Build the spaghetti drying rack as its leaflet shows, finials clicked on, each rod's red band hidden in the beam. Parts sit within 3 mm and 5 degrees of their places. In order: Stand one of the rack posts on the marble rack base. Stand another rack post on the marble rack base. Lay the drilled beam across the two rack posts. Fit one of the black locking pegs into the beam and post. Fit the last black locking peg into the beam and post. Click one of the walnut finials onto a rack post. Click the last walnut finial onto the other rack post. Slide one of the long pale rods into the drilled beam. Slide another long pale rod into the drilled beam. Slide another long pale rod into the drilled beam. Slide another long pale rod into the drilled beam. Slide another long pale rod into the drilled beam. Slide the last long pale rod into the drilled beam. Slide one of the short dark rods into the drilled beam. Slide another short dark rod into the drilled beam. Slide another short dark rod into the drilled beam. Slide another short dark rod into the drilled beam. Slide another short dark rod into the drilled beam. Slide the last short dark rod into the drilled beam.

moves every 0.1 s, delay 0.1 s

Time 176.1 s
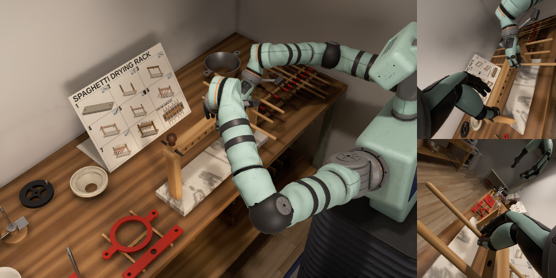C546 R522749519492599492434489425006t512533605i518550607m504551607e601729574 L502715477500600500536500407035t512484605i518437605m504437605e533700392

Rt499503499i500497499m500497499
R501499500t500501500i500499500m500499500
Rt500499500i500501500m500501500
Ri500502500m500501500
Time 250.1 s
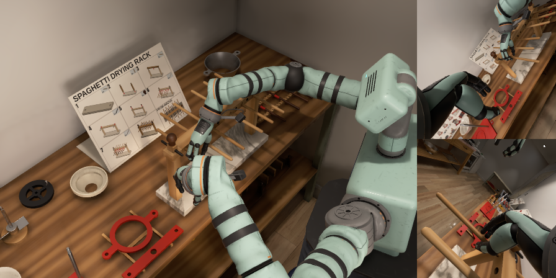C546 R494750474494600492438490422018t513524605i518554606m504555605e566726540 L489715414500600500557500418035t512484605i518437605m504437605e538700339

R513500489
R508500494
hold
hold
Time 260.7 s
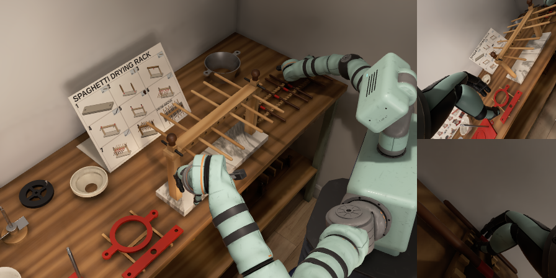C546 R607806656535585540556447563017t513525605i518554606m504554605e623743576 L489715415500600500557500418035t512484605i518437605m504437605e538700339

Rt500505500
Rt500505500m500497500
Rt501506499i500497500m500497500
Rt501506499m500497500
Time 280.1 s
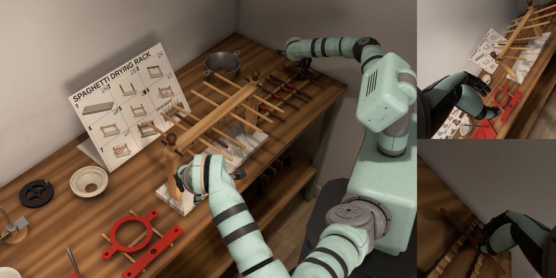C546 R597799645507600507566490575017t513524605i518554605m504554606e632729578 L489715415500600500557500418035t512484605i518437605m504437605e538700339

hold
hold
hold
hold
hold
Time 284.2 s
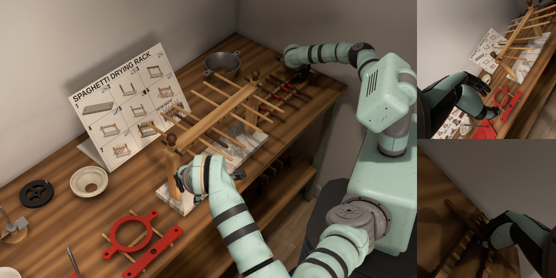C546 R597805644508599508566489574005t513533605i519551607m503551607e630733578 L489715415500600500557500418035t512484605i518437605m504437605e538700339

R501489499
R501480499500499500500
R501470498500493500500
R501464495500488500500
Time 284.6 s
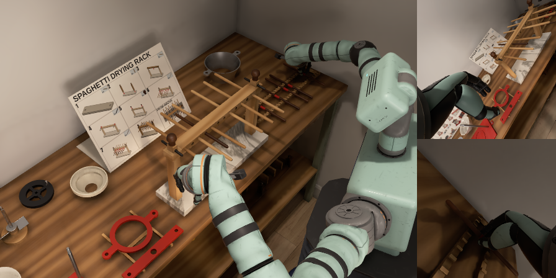C546 R597800644508599508565489575005t512533605i518552607m503551608e634728578 L489715415500600500557500418035t512484605i518437605m504437605e538700339

R501460491500485501500
R499459488500483501500
R498461484499482500500
R497462481499481500500
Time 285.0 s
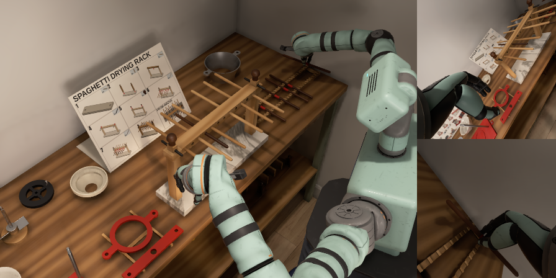C546 R597783640505599510545489589005t512534605i518552607m503551608e646715577 L489715415500600500557500418035t512484605i518437605m504437605e538700339

R496463478499481500500
R495465475500482500500
R494467473500482500500
R494468472499482500500
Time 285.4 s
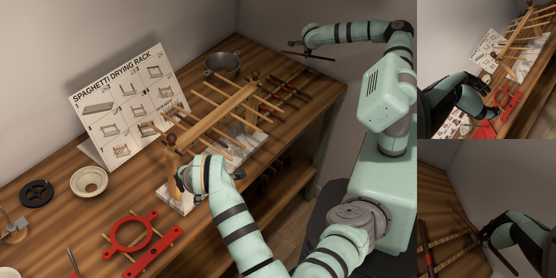C546 R595768631502599512519488598005t512534605i518552607m503551608e656704571 L489715415500600500557500418035t512484605i518437605m504437605e538700339

R493469471499482500500
R492470470499482500500
R490472469499482500500
R489474468499481500500e514491488
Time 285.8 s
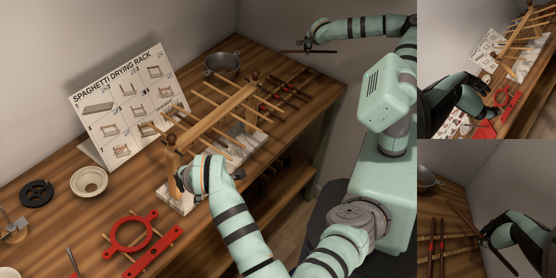C546 R591755618499599512492488599005t512534605i518552607m503551608e664696565 L489715415500600500557500418035t512484605i518437605m504437605e538700339

R489475467499481500500e513494489
R489476467499482501500e513495490
R488477467499482501500
R487477466499482500500
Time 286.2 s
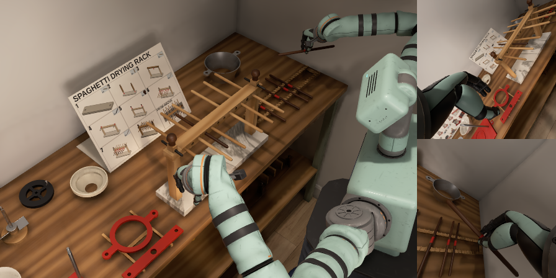C546 R586745604496599511465488593005t513534605i518552607m503551608e670694561 L489715415500600500557500418035t512484605i518437605m504437605e538700339

R486478466499481500500
R485479466499481500500
R484480466499482500500
R484480466499482500500
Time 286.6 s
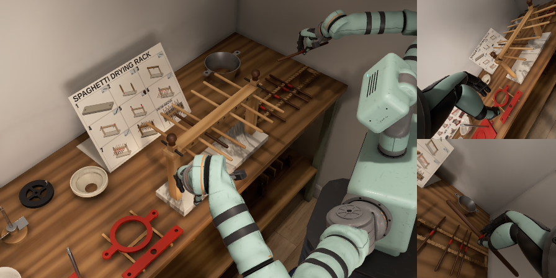C546 R581737591494599509443489582005t513534605i518552607m503551608e671693559 L489715414500600500557500418035t512484605i518437605m504437605e538700339

R484481466499481501500
R483482466499481501500
R483482465499481500500
R483483465499481500500
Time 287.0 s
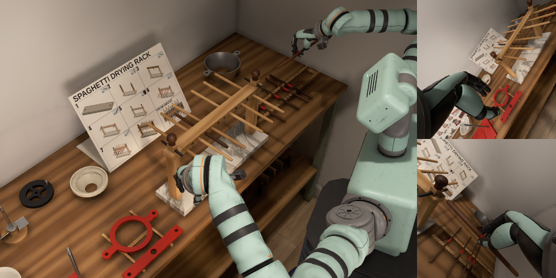C546 R573729574491599507421489561005t513534605i518552607m503551608e669694562 L489715414500600500557500418035t512484605i518437605m504437605e538700339

R482484465499482501500
R482485465500482500500
R481485465500481500500
R481486466499481501500
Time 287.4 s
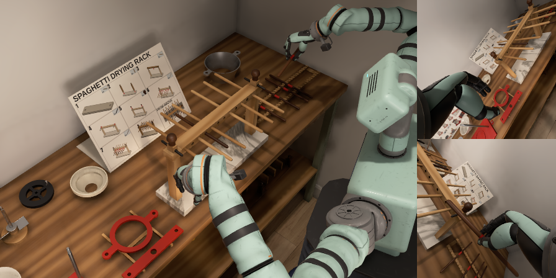C546 R565722559490599505408489536005t513534605i518552607m503551608e660697567 L489715414500600500557500418035t512484605i518437605m504437605e538700339

R482486465499482501500
R482487465499482500500
R481488465499482500500e463504511
R481490465500482500500
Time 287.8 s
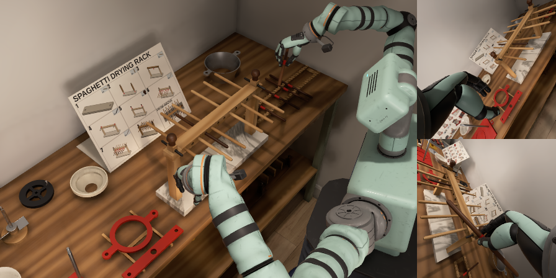C546 R556717543490599501401490510005t513534605i518552607m503551608e645699573 L489715414500600500557500418035t512484605i518437605m504437605e538700339

R481490464500482501500
R481491464499481501500
R481493465499482501500
R481495465500482500500
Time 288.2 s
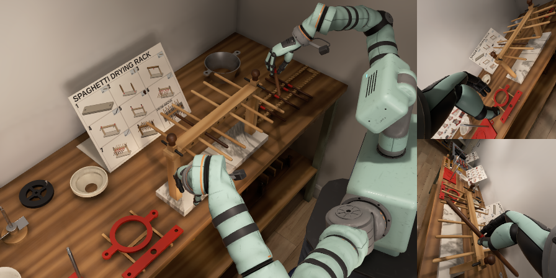C546 R547713527490599498402489482005t513534605i518552607m503551608e627700575 L489715414500600500557500418035t512484605i518437605m504437605e538700339

R481495464500482500500
R480497464499482501500
R480499464499482501500
R481502464500482501500
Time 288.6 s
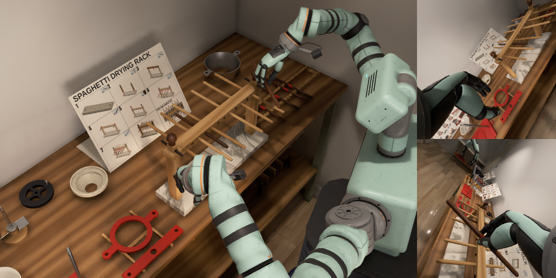C546 R538712512491599495411490456005t513534605i518552607m503551608e608702571 L489715414500600500557500418035t512484605i518437605m504437605e538700339

R482505465500482501500
R482508466499482501500
R483511467499483501500
R484513469500485501500
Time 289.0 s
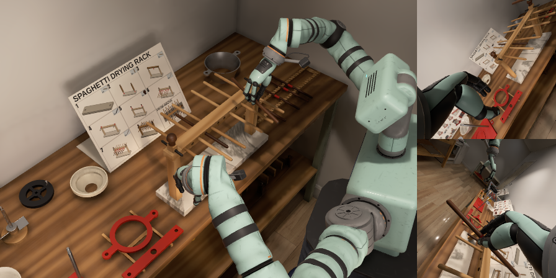C546 R530716496492599493426489433005t513534605i518552607m503551608e591707564 L489715414500600500557500418035t512484605i518437605m504437605e538700339

R484518468500489500500
R484523467499493500500
R485528469499497501500
R486532471
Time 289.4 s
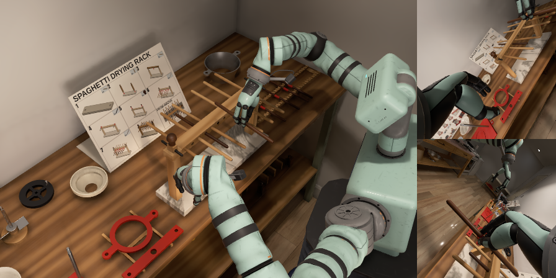C546 R522725481494599491437490423005t513534605i518552607m503551608e579713556 L488715414500600500557500418035t512484605i518437605m504437605e538700339

R487535474
R488537477
R490533483
R493528489
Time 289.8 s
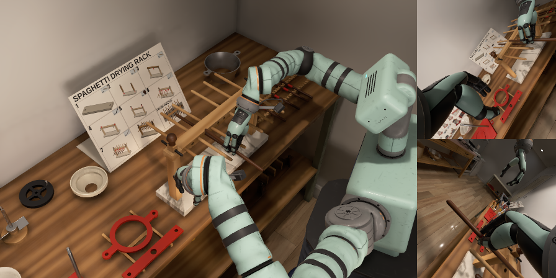C546 R516741470494599491437489423005t513534605i518552607m503551608e572722549 L489715414500600500557500418035t512484605i518437605m504437605e538700339

R495520494
R496512498
R498505501
hold
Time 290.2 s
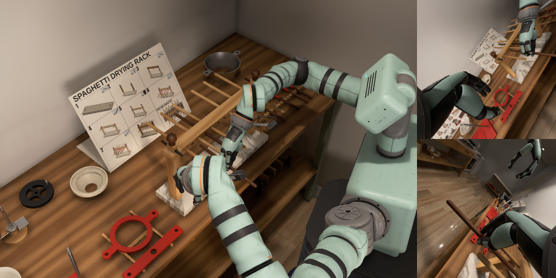C546 R513749467493599491437489423005t513534605i518552607m503551608e571727548 L489715414500600500557500418035t512484605i518437605m504437605e538700339

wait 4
R502499501
hold
R502498501
hold
hold
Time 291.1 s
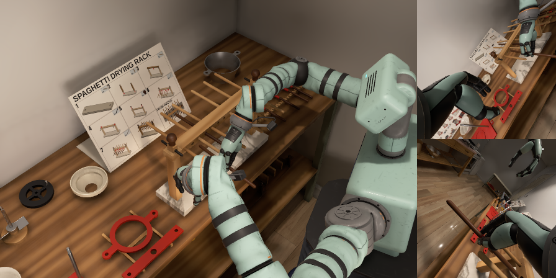C546 R513749468493599491437489423005t513534605i518552607m503551608e571727548 L489715414500600500557500418035t512484605i518437605m504437605e538700339

R499499503499497499500
R497499506498495497500
R496499507498496498500
R496498507499498499500
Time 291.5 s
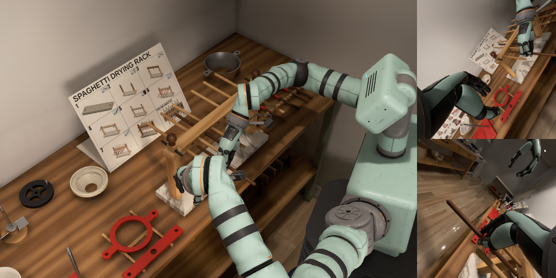C546 R512749469496599489441489420005t513534605i518552607m503551608e571728548 L488715414500600500557500418035t512484605i518437605m504437605e538700339

R498498504
hold
hold
R498499503
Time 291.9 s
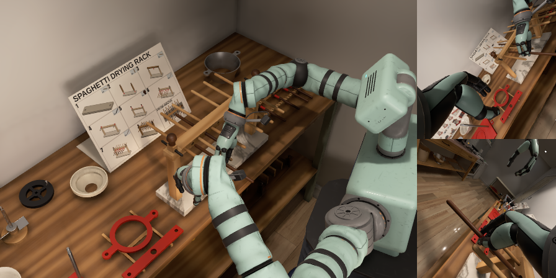C546 R511749470497599489441489420005t513534605i518552607m503551608e571728548 L489715414500600500557500418035t512484605i518437605m504437605e538700339

R495499506
R494499507
R494499507
R495499506
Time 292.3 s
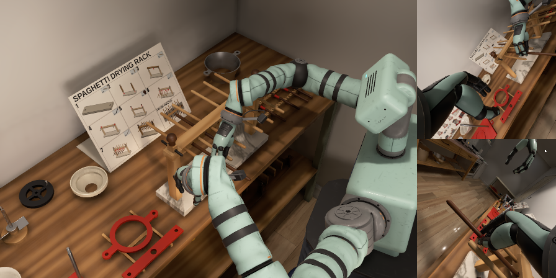C546 R508749473497599489441489420005t513534605i518552607m503551608e571728547 L488715414500600500557500418035t512484605i518437605m504437605e538700339

R497498504
hold
hold
hold
R497499505
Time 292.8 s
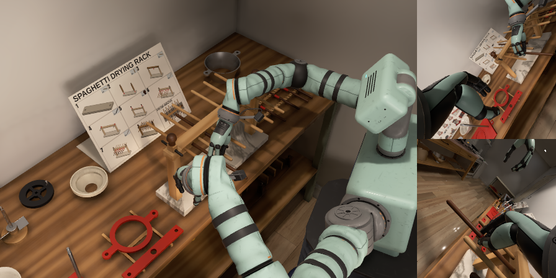C546 R506749474497599489441489420005t513534605i518552607m503551608e570729547 L489715414500600500557500418035t512484605i518437605m504437605e538700339

R492499509500500501500
R489498512
R488498512
R490499510
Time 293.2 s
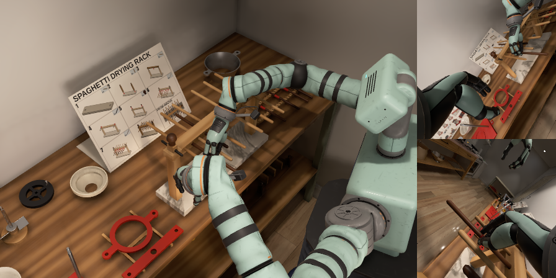C546 R502749478496599489441489420005t513534605i518552607m503551608e570729546 L489715414500600500557500418035t512484605i518437605m504437605e538700339

R493499508
R497498505
R500498502501500501500
hold
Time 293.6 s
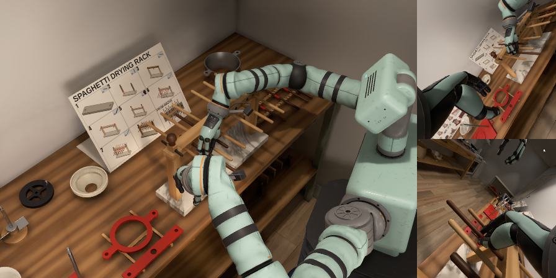C546 R499749480496599489441489420005t513534605i518552607m503551608e569729546 L489715414500600500557500418035t512484605i518437605m504437605e538700339

hold
Rt499502499i500498499m500497499
Rt499500500i500499500m500499500
Rt500499500i500501500m500501500
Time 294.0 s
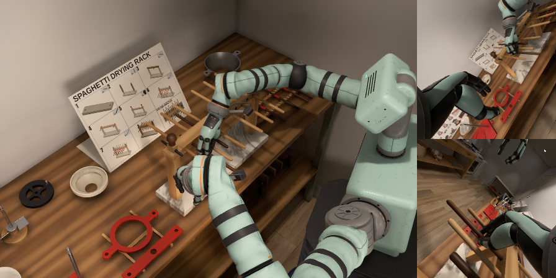C546 R499749480496599489441489420006t512533605i518552607m503551608e569729546 L489715414500600500557500418035t512484605i518437605m504437605e538700339

Rt500499500i500502500m500502500
Rt500498500i500503500m500503500
Rt500498500i500503500m500503500
Rt500493500i499505499m500505499
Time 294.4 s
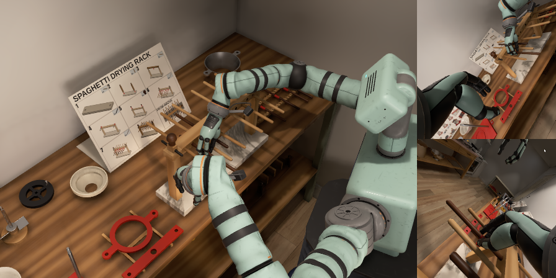C546 R499749480496599489441489420011t512531605i519555607m503553608e569729546 L489715414500600500557500418035t512484605i518437605m504437605e538700339

Ri499502498m501502498
Ri500500498m501500498
Ri500498499
hold
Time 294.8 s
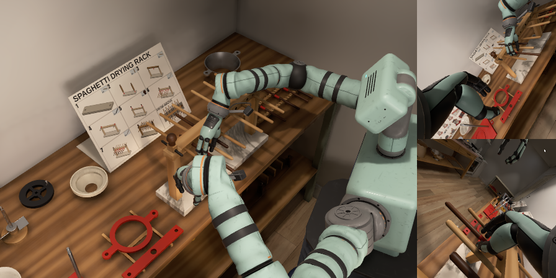C546 R499749480496599489441489420019t512525605i518556605m503555606e569729546 L489715414500600500557500418035t512484605i518437605m504437605e538700339

Rm500499500
R505498497i500499500
R511498492
R518499485
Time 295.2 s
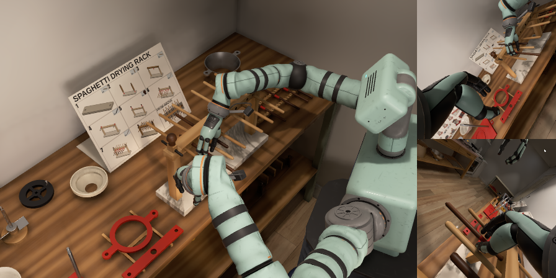C546 R500749479496599489441489420018t512524605i518555605m503555606e570729546 L488715414500600500557500418035t512484605i518437605m504437605e538700339

R525499479
R527499476
R526500478
R521502483
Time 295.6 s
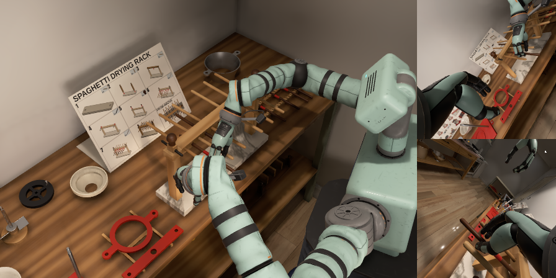C546 R510750470495599490441489420018t512524605i518554605m503554606e571728547 L489715414500600500557500418035t512484605i518437605m504437605e538700339

R515502489
R509501494
hold
hold
